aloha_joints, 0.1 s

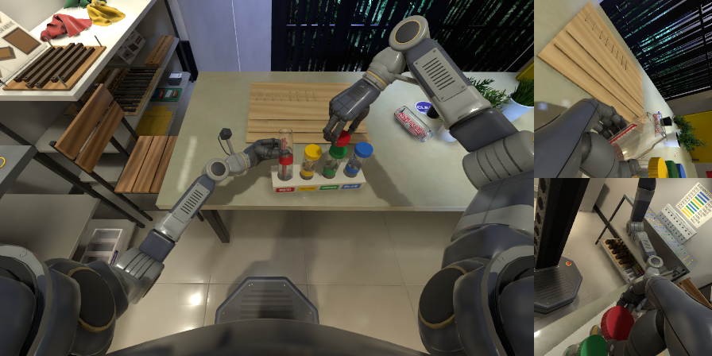R joints 38 81 -70 59 113 -108 -90, 500 -201 261, -4 4 -100, -49 87 5, 44, tips 15 15 124, 23 74 126, 5 74 125, -10 43 56, -22 42 51. L joints 36 25 -65 80 79 -29 50, 547 -57 157, 4 -100 -1, -91 -4 41, 41, tips 15 -18 124, 21 -74 125, 4 -74 125, -12 -74 122, -28 -69 109. Torso joints 572. Base. Head 0 57. Camera 103 -1 670, 54 0 -84, 0 -100 0
[0.620, 0.437, -1.141, 1.403, 1.384, -0.511, 0.867, 0.42, 0.015, -0.018, 0.124, 0.021, -0.074, 0.125, 0.004, -0.074, 0.125, -0.012, -0.074, 0.122, -0.028, -0.069, 0.109, 0.661, 1.422, -1.217, 1.034, 1.973, -1.880, -1.577, 0.46, 0.015, 0.015, 0.124, 0.023, 0.074, 0.126, 0.005, 0.074, 0.125, -0.010, 0.043, 0.056, -0.022, 0.042, 0.051, 0.572, 0.000, 0.000, 0.000, -0.001, 0.999]

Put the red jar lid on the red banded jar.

[0.621, 0.435, -1.148, 1.378, 1.459, -0.485, 0.760, 0.27, 0.017, -0.057, 0.110, 0.020, -0.053, 0.119, 0.004, -0.060, 0.120, -0.012, -0.070, 0.121, -0.027, -0.068, 0.109, 0.556, 1.424, -1.214, 0.922, 1.998, -1.923, -1.662, 0.30, 0.017, 0.044, 0.117, 0.022, 0.059, 0.122, 0.006, 0.060, 0.121, -0.010, 0.043, 0.056, -0.021, 0.041, 0.052, 0.572, 0.000, 0.000, 0.000, -0.001, 0.997]
